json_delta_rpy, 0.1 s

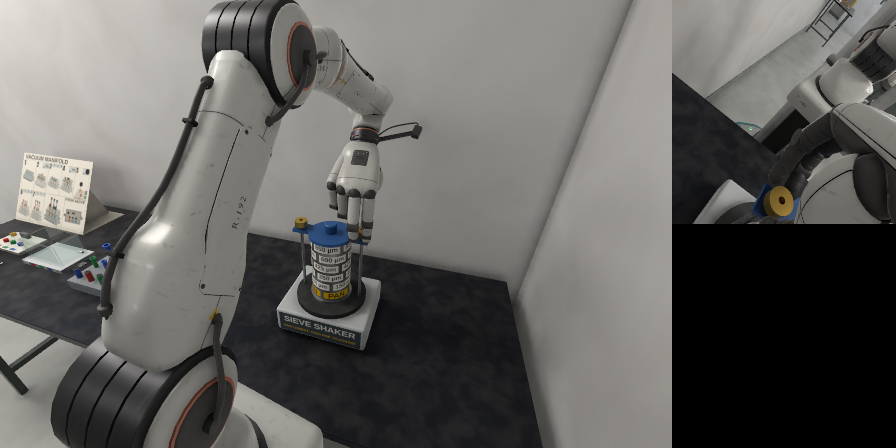R 563 -3 303, 0 1 -100, -98 -22 0, 36, tips 22 37 176, 34 94 178, 9 95 178, -15 59 82, -31 58 74. Base. Camera -13 -227 671, 77 39 -50, 45 -89 0

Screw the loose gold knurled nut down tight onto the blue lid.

{"arm": {"position": {"x": 0.7, "y": 0.0, "z": 0.4}, "rotation": {"roll": 0.2, "pitch": 0.1, "yaw": 11.6}, "grip": 0.28, "ring": {"ring_x": 0.2, "ring_y": -1.3, "ring_z": 5.5}, "little": {"little_x": -1.0, "little_y": 1.0, "little_z": 2.8}}}
